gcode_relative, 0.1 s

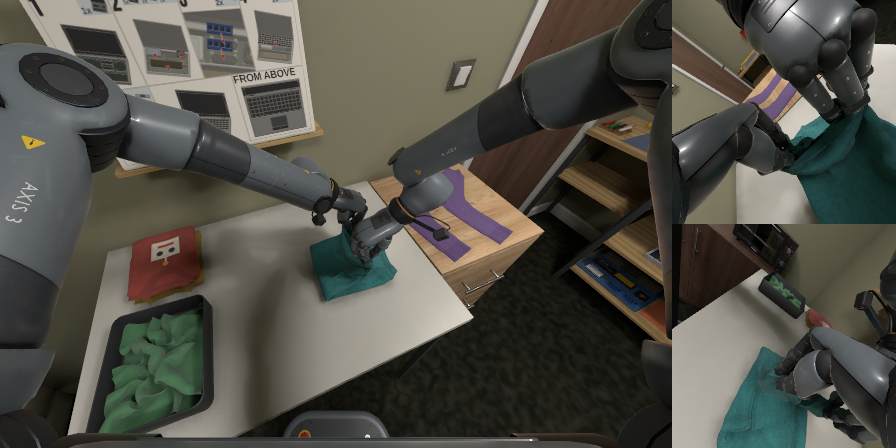R 474 -77 121, 0 7 -100, -24 97 7, 0, tips 13 38 124, 24 49 124, 6 52 126, -13 48 121. L 587 -41 114, 10 0 -100, -29 96 -3, 0, tips 16 -38 124, 24 -54 126, 6 -52 125, -13 -47 121. Base. Head 0 49. Camera 129 0 639, 66 0 -75, 0 -100 0

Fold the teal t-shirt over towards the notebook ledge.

T1 G91 G1 X1.8 Y-5.3 Z-6.8 A-0.3 B0.2 C0.1 S0.0
T2 G91 G1 X1.1 Y-5.6 Z-7.0 A0.1 B0.4 C0.0 S0.0
